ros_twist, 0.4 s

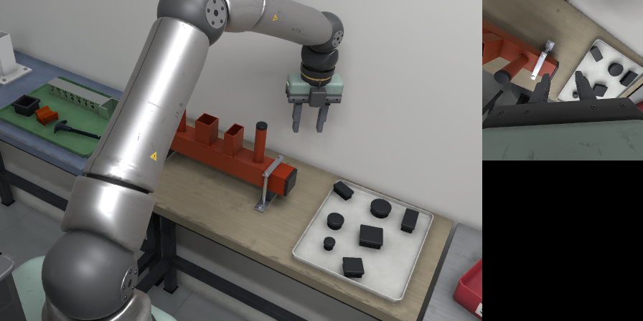R 674 -30 201, 0 0 -100, 58 -81 0, 42. Base. Camera -268 -363 882, 69 36 -63, 50 -86 6

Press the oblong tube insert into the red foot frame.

twist: {linear: {x: 0.076, y: -0.138, z: -0.177}, angular: {x: 0.00, y: 0.00, z: 0.72}}
gripper: {position: 0.042}
cmd_vel: {linear: {x: 0.000, y: 0.000}, angular: {z: 0.000}}
